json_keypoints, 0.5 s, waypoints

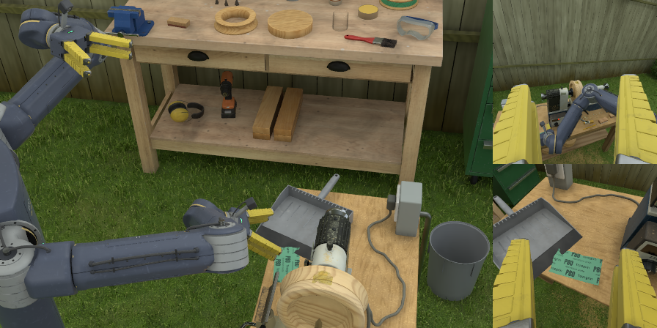R 708 -94 146, 83 -18 -53, -28 -95 -13, 110. L 380 50 757, 53 -85 -7, -82 -53 20, 110. Camera 169 -1258 1515, 28 71 -65, 91 -41 -5
{"right": {"points": [608.4, -72.8, 209.5, 726.6, -32.1, 154.6, 689.7, -155.7, 137.7]}, "left": {"points": [316.4, 151.2, 765.2, 326.1, 15.1, 769.7, 433.3, 84.1, 743.7]}}

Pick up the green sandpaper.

{"right": {"points": [635.1, -38.4, 168.9, 754.1, -29.2, 102.7, 691.3, -143.2, 101.9]}, "left": {"points": [316.5, 151.5, 765.1, 326.0, 15.4, 769.8, 433.4, 84.3, 743.8]}}
